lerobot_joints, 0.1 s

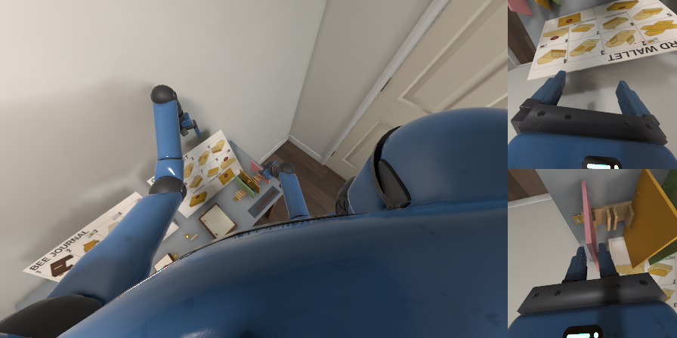R joints 13 -11 97 24 -58 -45, 474 -230 103, 53 22 -82, -41 91 -2, 24. L joints -14 43 71 0 -114 14, 643 80 337, 0 0 -100, 0 100 0, 94. Torso joints 845. Base. Camera 90 -24 951, 43 -17 -89, -37 -93 0
{"right_j1.pos": 13.1, "right_j2.pos": -10.8, "right_j3.pos": 96.6, "right_j4.pos": 23.5, "right_j5.pos": -58.4, "right_j6.pos": -45.3, "right_grip.pos": 26, "left_j1.pos": -13.5, "left_j2.pos": 42.6, "left_j3.pos": 71.1, "left_j4.pos": 0.0, "left_j5.pos": -113.7, "left_j6.pos": 13.5, "left_grip.pos": 100, "t1.pos": 845.0, "forward.pos": 0.0, "left.pos": 0.0, "turn_left.pos": 0.0}

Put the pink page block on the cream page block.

{"right_j1.pos": 12.8, "right_j2.pos": -10.8, "right_j3.pos": 96.0, "right_j4.pos": 23.1, "right_j5.pos": -57.8, "right_j6.pos": -45.1, "right_grip.pos": 0, "left_j1.pos": -13.5, "left_j2.pos": 42.6, "left_j3.pos": 71.1, "left_j4.pos": 0.0, "left_j5.pos": -113.7, "left_j6.pos": 13.5, "left_grip.pos": 100, "t1.pos": 845.0, "forward.pos": 0.1, "left.pos": 0.0, "turn_left.pos": 0.0}
